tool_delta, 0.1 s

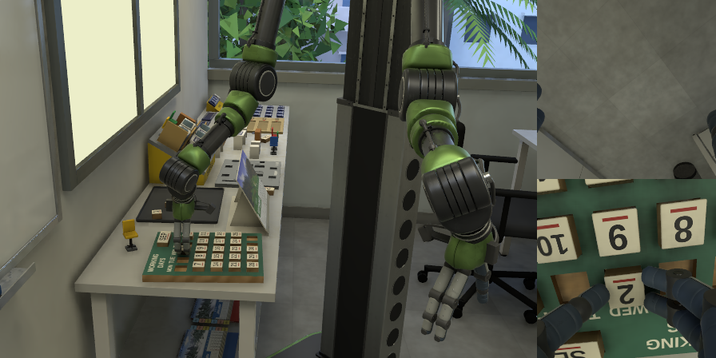R -208 680 1375, -1 100 -1, 1 -1 -100, 25, tips 0 -22 145, 12 20 147, -12 21 147. L 319 486 776, 0 100 0, 74 0 67, 126, tips 0 75 145, 12 -74 147, -12 -74 147. Base. Camera 720, 1 33 94, 100 -3 0

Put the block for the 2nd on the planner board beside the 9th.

R500500500500500500486t500502499i500497499m500497499 L500500500500500500500 B500500500
